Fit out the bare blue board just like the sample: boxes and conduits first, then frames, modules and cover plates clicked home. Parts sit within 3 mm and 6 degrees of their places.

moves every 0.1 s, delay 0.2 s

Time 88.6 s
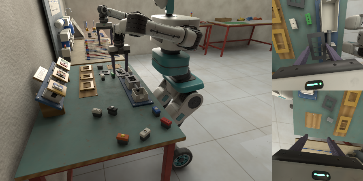C529 R434583599500600500404500471088e491537642 L473605506500600499594500535071e499523437

L508502546501503501500
L506504537
L504506525500502500500
L502507514
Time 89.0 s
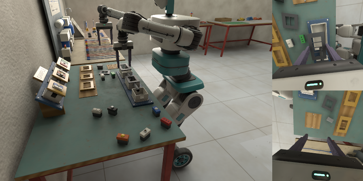C529 R434583599500600500404500471088e491537642 L477605529500600500595500530071e494524457

L501506505
hold
L500500500
hold
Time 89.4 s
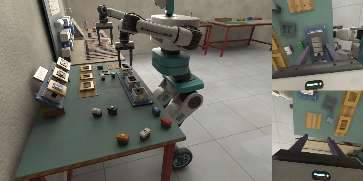C529 R434583599500600500404500471088e491537642 L479607537500600499596500529071e493526464

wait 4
L500503500
L499507500
L499511500
L500513500501500501500
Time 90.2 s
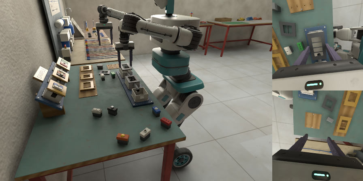C529 R434583599500600500404500471088e491537642 L479608537500600500596500529071e493526464

L500514500
L500513500
L500515500
L500517499
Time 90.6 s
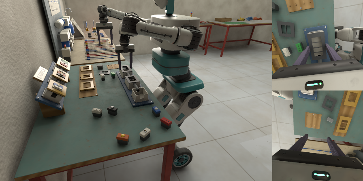C529 R434583599500600500404500471088e491537642 L478612537500600500596500529071e492528464

hold
hold
R498501500500500500508 L501508499499500499517
L501501499
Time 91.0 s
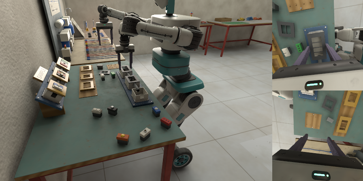C529 R435583599500600500404500471088e491537642 L478612537499600501596500529071e492528464

L501500499
hold
L500500500
hold
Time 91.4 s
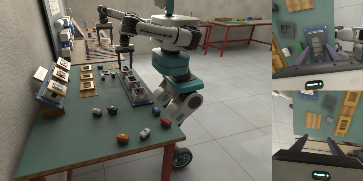C529 R434583599500600500404500471088e491538642 L478612537500600500596500529071e492528464

hold
L501498500
L501491498
R501500500 L500484492
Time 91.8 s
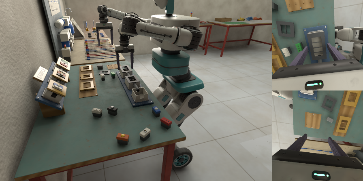C529 R434583599500600500404500471096e491537642 L478612537500600500596500529088e492528464

R502497497500496500500 L501480475
R503498492500489500500 L503479456
R506510483500478500500 L504482444
R510525476500468500500 L504487440
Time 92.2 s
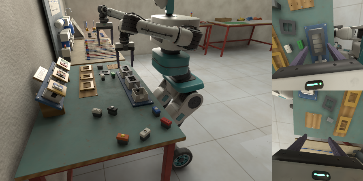C529 R435582598500600500405500469096e491537642 L479606532500600500596500529088e493525459

R512535473500462500500 L504490439e521492444
R512539472500461500500 L504491437e526494445
R511538473500463500500 L505491437e531497446
R510535475500466500500 L505492437e535500449
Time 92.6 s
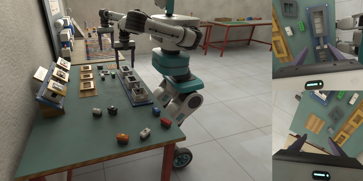C529 R438589590500600500422500437096e490540641 L480600510499600501596500529088e500520434

R509528480500472499500 L504491438
R507522485500479499500 L504491438
R504515490499486500500 L504491437
R503509494499492500500 L504491437
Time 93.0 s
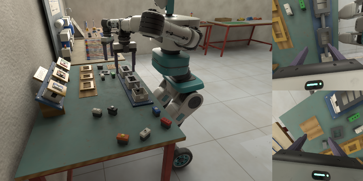C529 R443605579500600501466500406096e487543639 L482596483499600501596500529088e516520411

R502504497500496500500 L504490438e544506472
L504490438e543506477
L504491437e541509481
L504491437e537510485
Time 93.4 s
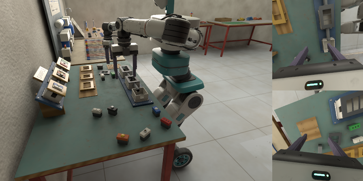C529 R444611575500600500485500401096e486545638 L485591452500600501596500529088e536524396

L503491437
L503491438
L503492442
L503492447
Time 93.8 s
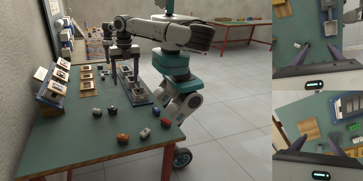C529 R444611575500600500485500401096e486544638 L486588428500600501596500529088e553528389

L502493456
L502495466
L501497477
L500498486
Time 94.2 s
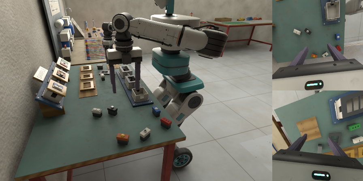C529 R444611575500600500485500401096e486545638 L488584402500600501596500529088e561532387

L500499494
hold
hold
B500500501
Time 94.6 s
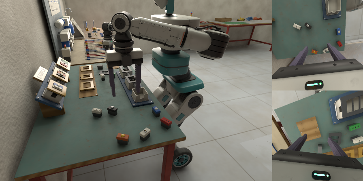C529 R444611575500600500485500401096e486545638 L489583395500600500596500529088e562532387

B500500511
B500500528
R500500499 L501500499 B500500545
B500500554
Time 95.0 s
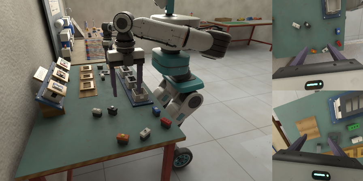C529 R443611572500600500487500401096e484545637 L492583394500600500595500531088e563532387

R500500499 L501500499 B500500553
B500500543
B500500526
R500500501 L499500501
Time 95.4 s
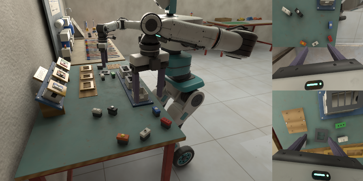C529 R437611553500600500503500400096e468545623 L513583384500600500589500545088e584532388

R500500502 L498499501
hold
L500500500
hold
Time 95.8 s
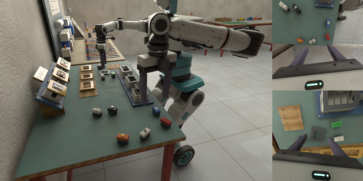C529 R437611549500600500505500400096e464545619 L517583382500600500588500548088e590532389

hold
R500505500
R499512500
R499519500
R499522500
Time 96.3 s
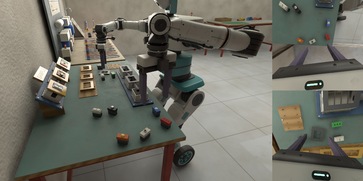C529 R437612549500600500505500400096e464545619 L517583383500600500588500548088e590532389

R499522500
R500519500
R500514500
R500508500
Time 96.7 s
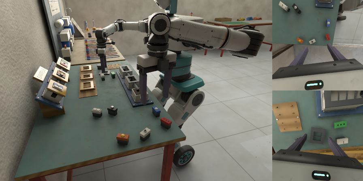C529 R436619549500600500505500400096e464547619 L517583383500600500588500548088e590532389

hold
R500501500
hold
hold
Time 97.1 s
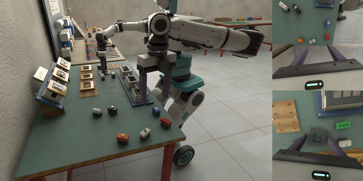C529 R436625549500600500505500400096e464549619 L517583382500600500588500548088e590532389

R500500500500500500460
R500500500500500500460
R500500500500500500460
hold
R500500500500500500460
R500500500500500500490
R500498500500500500490
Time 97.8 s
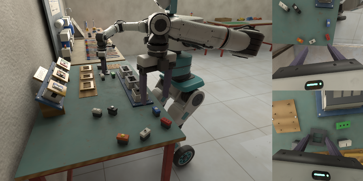C529 R436625549500600500505500400071e464549619 L517583382500600500588500548088e590532389

R500491500500500500490
R501481499
R505466493500503500500
R511455484500506500500
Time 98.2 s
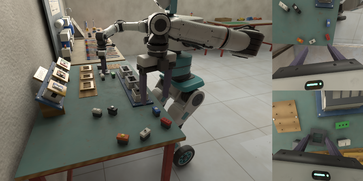C529 R436622549500600500505500400071e464548619 L517583383500600500588500548088e590532389

R521462470500511500500
R529476458500516499500e480490469
R534489451500519499500e478493460
R535496449500520500500e479497453
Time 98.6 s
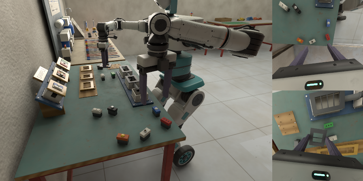C529 R443606540500600500492500400071e461544615 L517583383500600500588500548088e590532389

R536500449500521500500e482498451
R536500448499521500500
R536499448499520499500
R535499448499520499500
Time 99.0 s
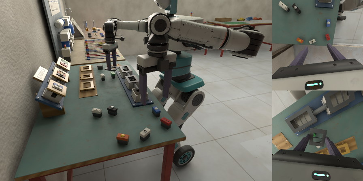C529 R456604521500600501467501406071e452542595 L517583383500600500588500548088e590532389

R535500449499521500500
R536500449499521500500
R536499448499520500500
R536499448499520500500
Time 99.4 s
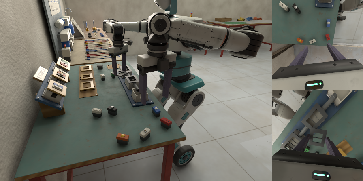C529 R472604498500600501440501420071e449541569 L517583383500600500588500548088e590533389

R535500449499520500500
R535500450499520500500
R533500452499519500500
R529501456499517500500
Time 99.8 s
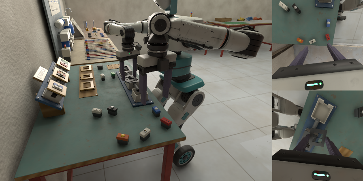C529 R488604476500600501419501442071e455540542 L517583382500600500588500548088e590533389

R523503464499514501500
R518505473498511501500
R510507483498506500500
R504508492499503500500
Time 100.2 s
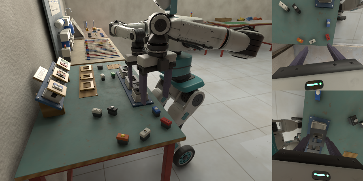C529 R502605456500600501406500466071e467540523 L517583382500600500588500548088e590533389

R501505497
hold
hold
hold
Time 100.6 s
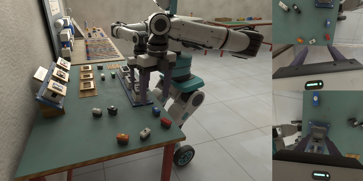C529 R504608452500600500404500471071e471541519 L517583383500600500588500548088e590533389

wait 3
R499503500
R499507501
R499511500500501499500
R500513500
R500514500500500500500
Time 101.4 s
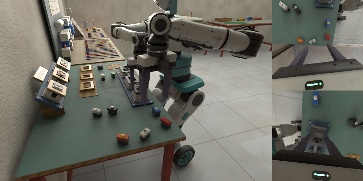C529 R504608452500600500404500471071e470542519 L517583382500600500588500548088e590533389

R500513500
R500515500
R500517500
hold
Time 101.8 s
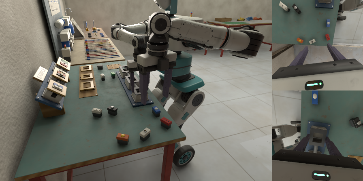C529 R504612452500600500404500471071e470544520 L517582383500600500588500548088e590533389

hold
R500508501501500500517 L501498500500504500480
R500501501 L503497502500510500500
R500500500 L508505506500520500500
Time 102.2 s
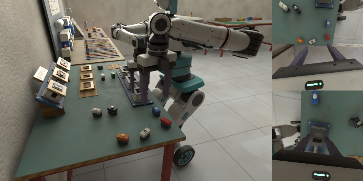C529 R504612452500600499404500471071e470544520 L517583383500600500588500548088e590533389

R500499500 L512516510500529500500
L515526511500534500500e519507502
L516531511501536500500
L515532512501537500500
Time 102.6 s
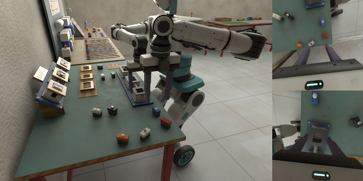C529 R504612452500600500404500471088e470544519 L520585385500600499598500521068e594535389

R500499500 L515532512500536499500
R499491502 L515530511500534500500
R496483506 L514527510500531500500
R485479521 L511522508500525500500
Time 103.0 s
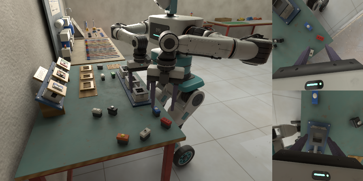C529 R504612452500600500404500471088e470543519 L527599390500600500594500467068e602539391

R475479537 L507517506500520500500
R467483547 L505511505500513500500
R465488551 L503507503500508500500
R465490552 L502504501
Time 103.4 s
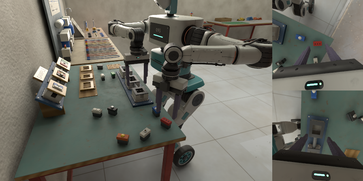C529 R500605459500600500404500471088e463539528 L532608394500600500576500436068e607542392

R464491553
R464491553
R464491553
R464491553
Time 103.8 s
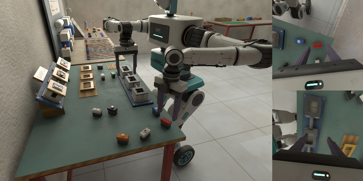C529 R484599480500600499404500471088e452537552 L533611395500600500569500428068e608543393

R464491553
R464491552
R464491552
R464490552
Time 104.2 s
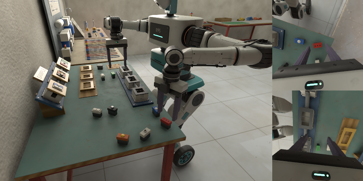C529 R467595506500600499404500471088e449537579 L533611395500600500569500428068e608543393

R464490553
R464491552
R464491552e520500540
R464491552e520498534
